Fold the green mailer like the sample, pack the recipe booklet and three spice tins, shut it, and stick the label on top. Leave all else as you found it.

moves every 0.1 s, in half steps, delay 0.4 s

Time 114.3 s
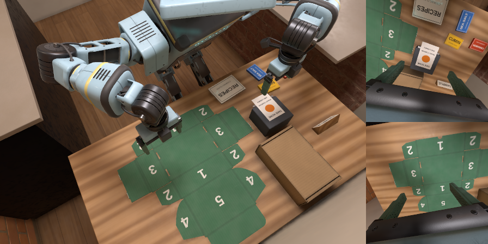C561 R478666323500600500582500558110e411614361 L577665373500600500581500558110e618625437

hold
R500496500 L500496500e502506498
R500484500e500482504 L500484500e503512492
R500470500e502466506 L498470500e501510488
R500458502e501456508 L498458502e499500490
R500448502498500500500e501452508 L500448502e495490490
R500448500e501452508 L500448500498500500500e493484491
R500456500e502454506 L500456498e494480494
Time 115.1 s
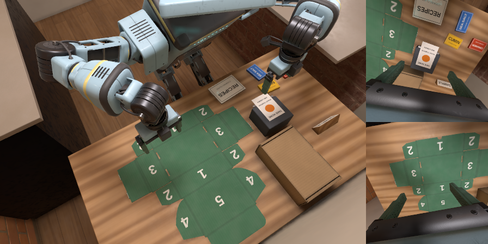C561 R478662323500600499582500558110e411610361 L577662373500600500581500558110e618627435

R500458500e502454506 L500458500e492476495
R500460500e502456504 L500460500e492474495
R500458500e502456504 L500460500500500498500e492474495
R500458498e502454506 L498458500e490474495
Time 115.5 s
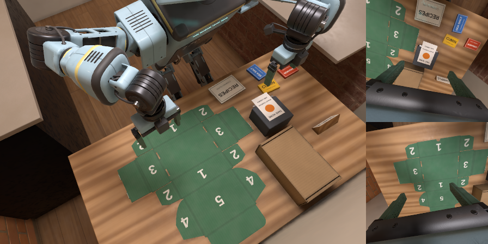C561 R478652323500600499582501558110e412600363 L577651373500600499581500558110e617624434

R500460500e502456506 L500458500e490474497
R500464500e500458504 L500464500e492476499
R500460500e502454504 L500462500e490476497
R500462500e504452504 L500464500e490476499
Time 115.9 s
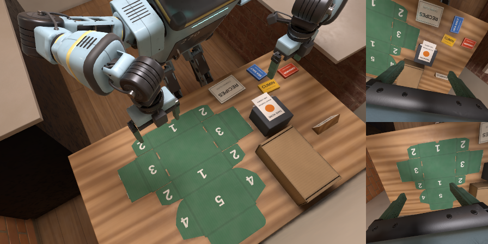C561 R478642323500600499582501558110e413590364 L576641373501600499581500558110e615618433

R500474500e504456502 L500476498e492476503
R502492498502500500500e504474498 L500492498502500502500e496486504
R502502498 L502502498
hold
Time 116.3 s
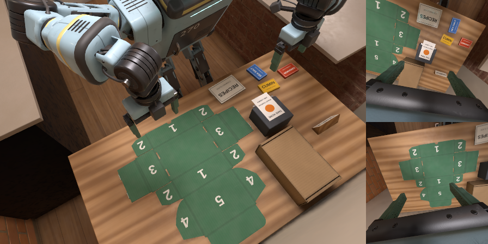C561 R478633323500600499582501558110e413580365 L577633373501600499581500558110e613612432

L500496500
hold
hold
R500500500 E496490
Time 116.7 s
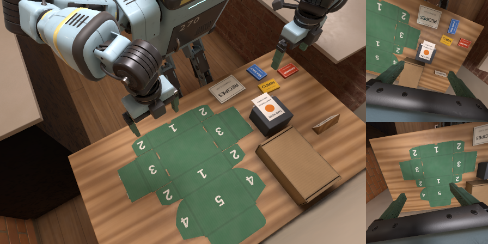C561 R478633322500600500582500558110e414577365 L577633373500600500581500558110e613611433

E487465
E475436
E467416
E468418
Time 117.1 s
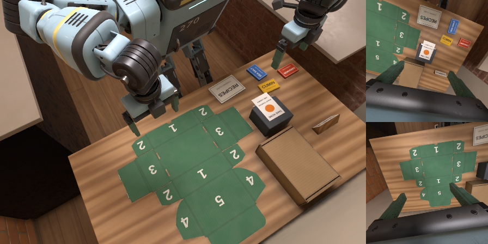C561 R478633323500600499582500558110e414577365 L577632373500600500581500558110e613611433

E477441
L500500500
hold
hold
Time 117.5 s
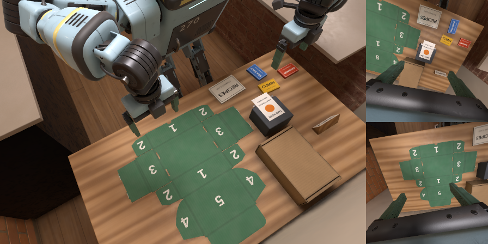C561 R478633323500600499582500558110e414577365 L577632373500600500581500558110e613611433

hold
hold
hold
hold
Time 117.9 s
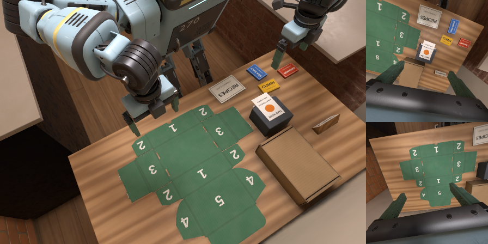C561 R478633323500600499582500558110e414577365 L577632373500600500581500558110e613611433

B500499500
B500496500
B499491500
B499487500
B499484500
R498500498 B499481499
B498478499
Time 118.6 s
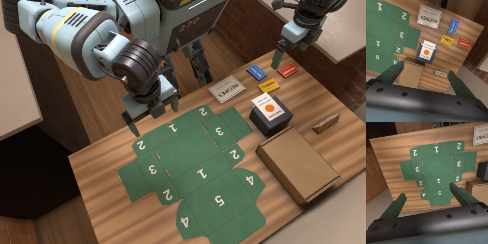C561 R477633322500600499582501558110e412577364 L576632372500600500581500558110e611611432

B498475500
B498471500
B498469499
B498467499
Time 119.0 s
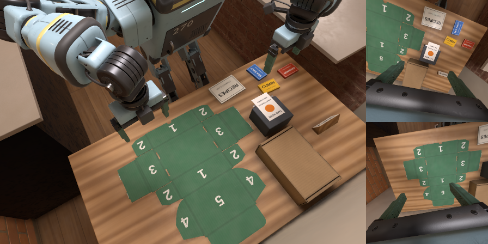C561 R470633318500600499582501558110e405577360 L568632368500600500581500558110e604611427

B498466500
B498464500
B497463499
B497462499
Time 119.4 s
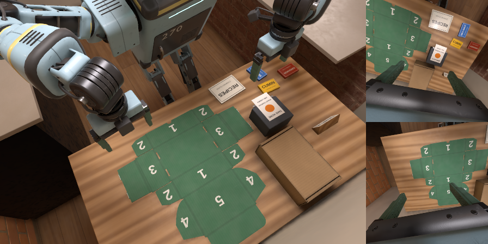C561 R458633311500600499582500558110e393577353 L556632361500600500581500558110e593611420

B497461499
B498461500
B498462500
B498463499
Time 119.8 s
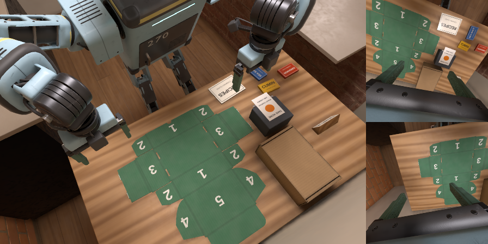C561 R444633302500600499582500557110e379577345 L542632352500600500581500558110e579611412

B497465499
B497466499
B498467500
B498469500
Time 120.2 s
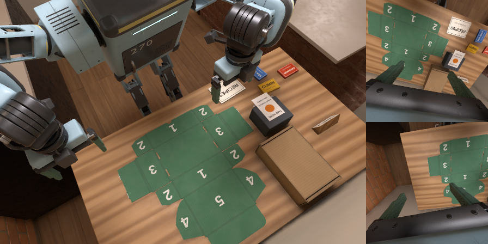C561 R429633293500600499582500557110e365577336 L528632343500600500582500558110e564611403

B498472500
B498475499
B499478499
B499481500
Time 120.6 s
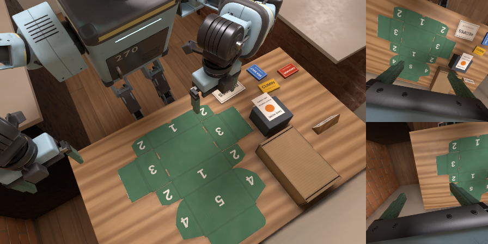C561 R416633286500600499582500557110e352577329 L515632336500600500582500558110e552611395

B499484500
B499488500
B499492500
B500496500
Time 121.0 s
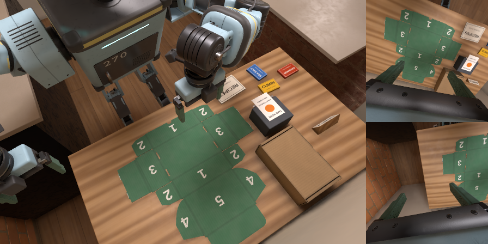C561 R408633281500600499582500557110e343577324 L506632331500600500582500558110e543611390

hold
hold
hold
hold
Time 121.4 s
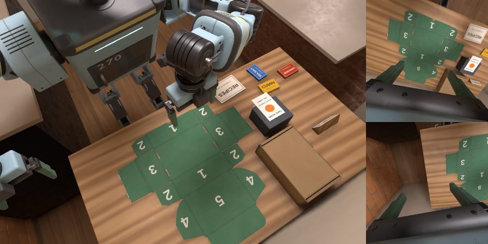C561 R404633279500600499582500557110e340577322 L503632329500600500582500558110e540611388

hold
hold
hold
E507501
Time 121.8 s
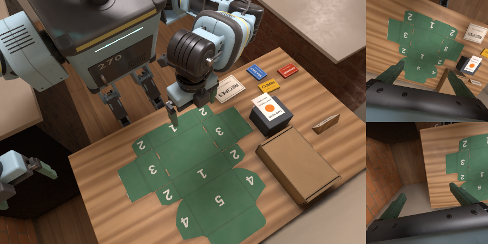C561 R404633279500600499582500557110e340577322 L503632329500600500582500558110e540611388

E528503
E560507
E593510
E620513
E633514
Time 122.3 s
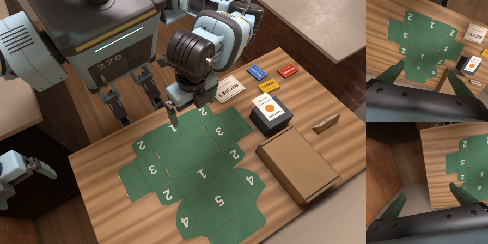C561 R404633279500600499582500557110e340577322 L503632329500600500582500558110e540611388

E630514
E612512
E581509
hold
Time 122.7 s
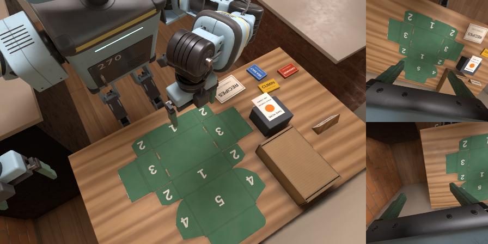C561 R404633279500600499582500557110e340577322 L503632329500600500582500558110e540611388

hold
hold
hold
hold
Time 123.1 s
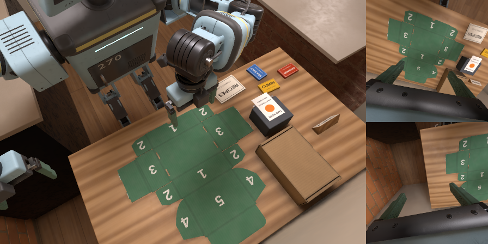C561 R404633279500600499582500557110e340577322 L503632329500600500582500558110e540611388

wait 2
L513516502500500500495e514500515
L527536505499502501483e529500528
L545560510498504504500e544500544
L560580512498504504485e551506554
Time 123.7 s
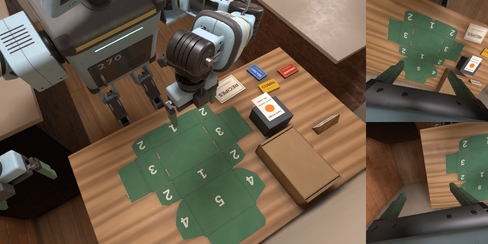C561 R404633279500600499582500557110e340577322 L503632329500600500582500558110e540611388

L573592514497504506500e551530554
L579606517497504506485e549554555
L581610517497504506500e542560554
L581608517497504506484
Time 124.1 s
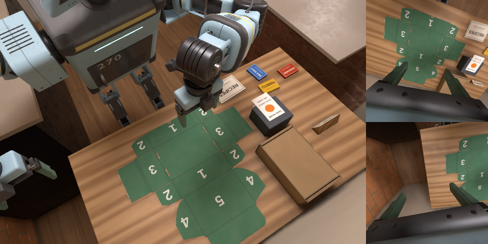C561 R404633279500600500582500557110e340577322 L511642330499600499583502556086e548611396

L581608517497504503500
L580608515497504503490
L570606514497504503500
L555604509497504503500e506544524
